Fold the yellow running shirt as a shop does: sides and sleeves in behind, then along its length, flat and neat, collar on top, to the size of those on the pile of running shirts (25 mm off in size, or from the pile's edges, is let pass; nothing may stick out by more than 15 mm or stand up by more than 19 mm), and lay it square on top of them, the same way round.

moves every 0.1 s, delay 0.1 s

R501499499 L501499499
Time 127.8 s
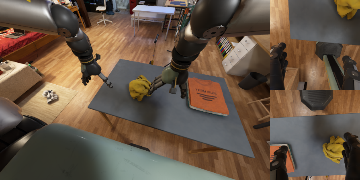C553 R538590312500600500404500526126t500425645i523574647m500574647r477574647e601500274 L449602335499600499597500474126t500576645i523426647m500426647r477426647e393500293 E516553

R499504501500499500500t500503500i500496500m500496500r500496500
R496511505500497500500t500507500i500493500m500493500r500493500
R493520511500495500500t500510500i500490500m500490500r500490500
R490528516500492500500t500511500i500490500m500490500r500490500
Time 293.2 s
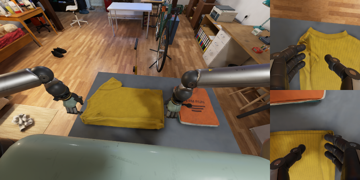C555 R560650312500600500492500400044t500468645i523530647m500530646r477530647e622544292 L404650316500600500508500600044t500532645i523470646m500470647r477470647e360554264 E505555

R510486516 L495486513
R508491511 L497490509
R505495505 L499494504
hold
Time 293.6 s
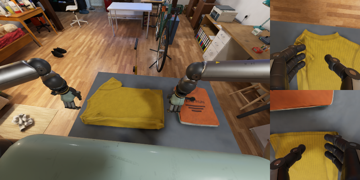C555 R563646318500600500492500400044t500468645i523530647m500530646r477530647e623542290 L402646320500600499508501600044t500532645i523470646m500470647r477470647e361553265 E505555

L501499499
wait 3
Lt500504501i500496501m500496501r500496501
Lt500522502i500478502m500478502r500478502
Lt500548496i500458498m500459498r500452496
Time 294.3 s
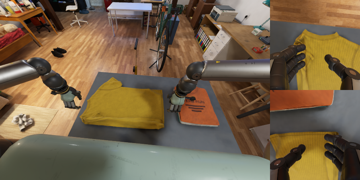C555 R563646318500600500492500400044t500468645i523530647m500530646r477530647e623542290 L402646320500600500508501600045t500532645i523470646m500469647r477470647e361553266 E505555

Lt500562483i500444489m500444489r500441486
Lt500554478i500447481m500452484r500449481
Li500464482m500467484r500468482
Lm500481487r500484489
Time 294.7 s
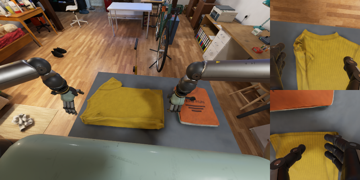C555 R563646318500600500492500400044t500468645i523530647m500530646r477530647e623542290 L402646320500600500508501600126t500585638i523416641m500417641r477414639e361553266 E505555

hold
Lt500507494
Lt500488509i500503502m500504502r500504502
L503500497t500490509i500508505m500508505r500509505
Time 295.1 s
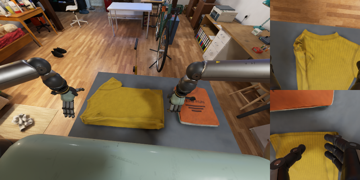C555 R563646318500600500492500400044t500468645i523530647m500530646r477530647e623542290 L402646320500600499508501600126t500600627i523399630m500401631r477399629e361553266 E505555

L506501496t500489510i500511507m500511507r500511507
L509503494t500491507i500512508m500511508r500511508
L510504493t500490507i500511508m500511508r500511508
L511503493t500488508i500510507m500511507r500511508
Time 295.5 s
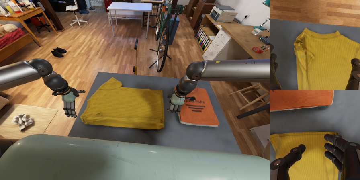C555 R563646318500600500492500400044t500468645i523530647m500530646r477530647e623542290 L405647319500600499508501600126t500589637i523410637m500412638r477411637e361554266 E505555

L511503493t500487507i500510506m500511506r500512507
L511504493t500487505i500511506m500512505r500512506
L511504493t500487503i500512505m500512504r500512504
L510503493t500493501i500512503m500510502r500512502
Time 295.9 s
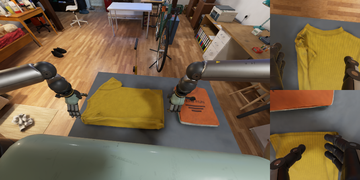C555 R563646318500600500492500400044t500468645i523530647m500530646r477530647e623542290 L409649317499600500508501600126t500577644i523420643m500423645r477423645e361554268 E505555

L510503493t500498500i500511501m500509500r500511500
L511504493t500501500i500510500m500509500r500510500
L511504493t500500499i500509500m500510500r500510500
L511504493t500496500i500510500m500511500r500510500
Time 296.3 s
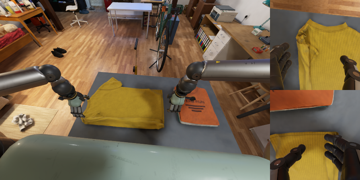C555 R563646318500600500492500400044t500468645i523530647m500530646r477530647e623542290 L413651314499600500508500600117t500571645i523435647m500436646r477437647e362555270 E505555

L510504493t500492500i500511500m500511500r500511500e502499507
L510504493t500490500i500511500m500512500r500511500e502498507
L510505493t500488500i500511500m500512500r500512500
L510506493t500489500i500512500m500512500r500512500
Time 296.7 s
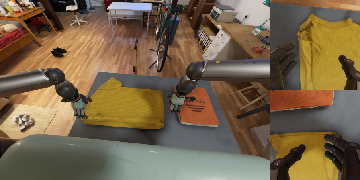C555 R563646318500600500492500400044t500468645i523530647m500530646r477530647e623542290 L418653311500600500508500600098t500565645i523447647m500449646r477449647e363554272 E505555

L509506493t500490500i500512500m500512500r500512500
L509506493t500490500i500511500m500505500r500505500
L509506494t500489500i500505500m500505500r500505500
L508507494t500489500i500504500r500502500
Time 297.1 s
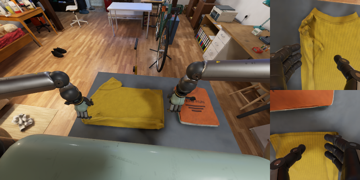C555 R563646318500600500492500400044t500468645i523530647m500530646r477530647e623542290 L422656309499600500508500600074t500554645i523460647m500461647r477462647e364556275 E505555

L507508494t500488500
L507509494t500500499i500501500m500501500
L506510495t500495500i500505500m500504500r500504500
L505510495t500499500i500501500m500501500r500501500
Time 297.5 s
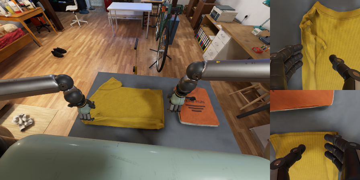C555 R563646318500600500492500400044t500468645i523530647m500530646r477530647e623542290 L425659307499600499508501600061t500543645i523463647m500463647r477463647e366557278 E505555

L506509495t500495500
L505507496t500495500m500499500
L503504497t500493499i500503499m500503499r500503499
L501501498t500499500i500499500m500499500r500499500
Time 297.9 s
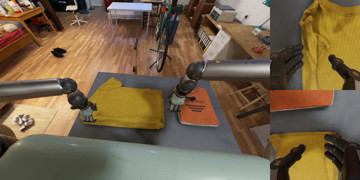C555 R563646318500600500492500400044t500468645i523530647m500530646r477530647e623542290 L427664305499600499508501600058t500540645i523465647m500465647r477465647e367559280 E505555

Lt500499500
hold
hold
L501503499
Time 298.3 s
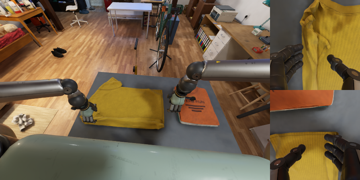C555 R563646318500600500492500400044t500468645i523530647m500530646r477530647e623542290 L427664305499600499508501600056t500538645i523464647m500464647r477464647e367559280 E505555

L500507499
L500510498
L500513498
L501514499
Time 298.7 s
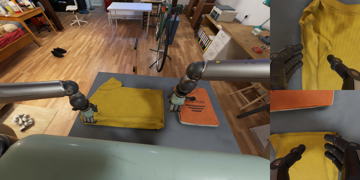C555 R563646318500600500492500400044t500468645i523530647m500530646r477530647e623542290 L427668304499600499508501600056t500538645i523464647m500464647r477464647e368561281 E505555

L500514499
L500515499e502503505
L500515498
L500514499
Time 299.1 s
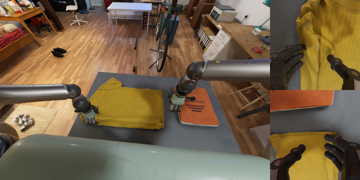C555 R563646318500600500492500400044t500468645i523530647m500530646r477530647e623542290 L427675304499600499508501600056t500538645i523464647m500464647r477464647e369563282 E505555

R500499499 L500514498
L501511498
L501507498
L500503499
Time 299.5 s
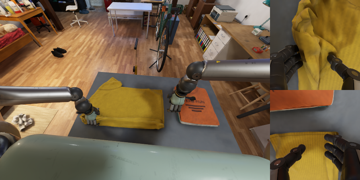C555 R563646318500600500492500400044t500468645i523530647m500530646r477530647e623542290 L427680304499600499508501600056t500538645i523464647m500464647r477464647e370565284 E505555

L500501499
hold
hold
L500500501t500502500i500498500m500498500r500498500
L500500502t500505500i500494500m500493500r500494500
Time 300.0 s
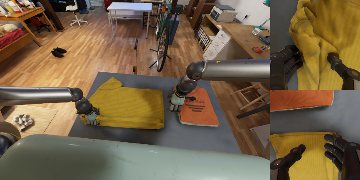C555 R563646318500600500492500400044t500468645i523530647m500530646r477530647e623542290 L427681304499600499508501600056t500538645i523464647m500464646r477464647e370566284 E505555

L501500502t500509500i500489500m500488500r500489500
L501499502t500511500i500485500m500484500r500485499
L500499502t500512500i500482499m500482499r500482499
L500500503t500513500i500485499m500481498r500481498
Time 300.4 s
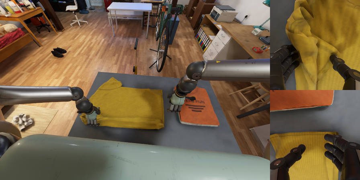C555 R563646318500600500492500400044t500468645i523530647m500530646r477530647e623542290 L427681305499600499508501600076t500546645i523452647m500452647r477453647e371566285 E505555

L501500503i500493500m500490499r500484498
L501499502i500499500m500499500r500494499
L501499502t500504500m500504501r500504501
L501499503
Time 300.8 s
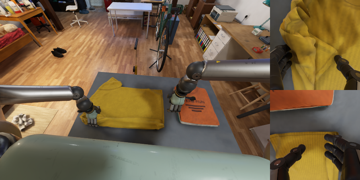C555 R563646318500600500492500400044t500468645i523530647m500530646r477530647e623542290 L427681307499600499508501600097t500555645i523442646m500440646r477437645e371566285 E505555

L500499503m500503501r500506502
L500499502r500504501
L501500502
L501500502
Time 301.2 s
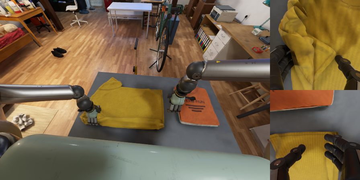C555 R563646318500600500492500400044t500468645i523530647m500530646r477530647e623542290 L427681308499600499508501600095t500557645i523443646m500444647r477443647e372566286 E505555

Lr500501500
hold
hold
L500497498t500498500i500504501m500503500r500503500
L500495498t500495500i500508501m500506500r500506500
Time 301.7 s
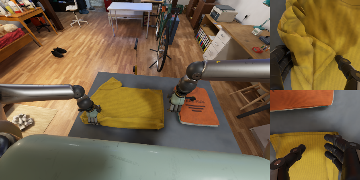C555 R563646318500600500492500400044t500468645i523530647m500530646r477530647e623542290 L427681309499600499508501600095t500558645i523443646m500444647r477444647e372566286 E505555

L500495497t500491499i500511500m500510500r500509500
L500495497t500490500i500510500m500505500r500510500
L500496497t500492500i500504500m500505500r500505500
L500498497t500497500m500501500r500501500
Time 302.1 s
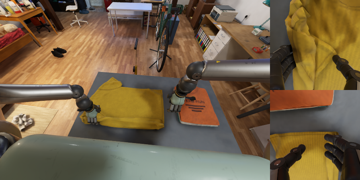C555 R563646318500600500492500400044t500468645i523530647m500530646r477530647e623542290 L427679308499600500508500600080t500550645i523454647m500452647r477453647e371565285 E505555

L500499497t500498500i500504500m500505500r500503500
L500500497t500490500i500510500m500510500r500508500
L500500496t500501500i500502500m500503500r500503500
Lt500499500
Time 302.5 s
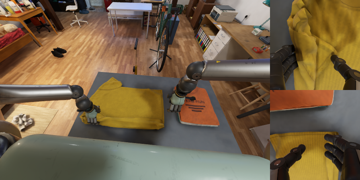C555 R563646318500600500492500400044t500468645i523530647m500530646r477530647e623542290 L427679307499600499508501600067t500544645i523460647m500459647r477458647e371565285 E505555

L500499498r500498500
hold
hold
L500502499
L500505499
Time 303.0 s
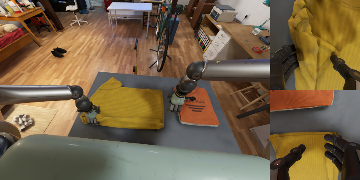C555 R563646318500600500492500400044t500468645i523530647m500530646r477530647e623542290 L427679306499600500508501600071t500546645i523457647m500457647r477457647e371565285 E505555

L500506499
L501506499
hold
hold
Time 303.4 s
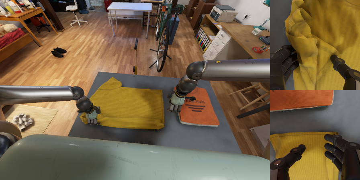C555 R563646318500600500492500400044t500468645i523530647m500530646r477530647e623542290 L427682306499600499508501600071t500546645i523456647m500456647r477456647e371566285 E505555

hold
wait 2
L500501501t500502499i500498500m500498500r500498500
L500501502t500506499i500494500m500493500r500493500
L501501503t500511499i500489500m500489500r500489500
